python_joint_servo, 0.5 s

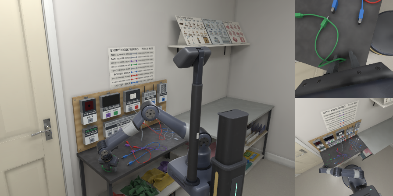R joints -70 63 60 -24 69 126, 325 479 17, 30 -29 -91, -70 -71 -1, 34. Torso joints 442. Base. Camera -828 842 820, 85 -46 -27, -48 -88 0
arm.servo_j([-1.220, 1.103, 1.044, -0.421, 1.209, 2.196])
arm.gripper.move(0.034)
torso.move(0.442)
base.move(0.000, 0.000, 0.000)

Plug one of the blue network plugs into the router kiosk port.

arm.servo_j([-1.249, 0.988, 0.988, -0.394, 1.375, 2.149])
